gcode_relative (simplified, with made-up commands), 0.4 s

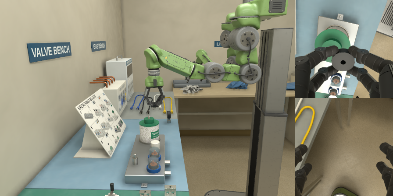R 325 -623 1055, 24 -41 -88, -86 -50 -1, 119, tips 19 -68 146, 18 67 147, -18 67 147, -18 -67 146. L 504 284 1086, 1 -1 -100, -95 -31 0, 15, tips 19 14 145, 18 -17 145, -18 -16 145, -18 13 146. Base. Camera 286 1389 1407, 22 -94 -25, -98 -22 -3

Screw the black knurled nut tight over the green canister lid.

T1 G91 G1 X0.8 Y0.6 Z0.1
T2 G91 G1 X2.7 Y2.2 Z-2.6 A-0.1 B0.7 C7.8 S0.3
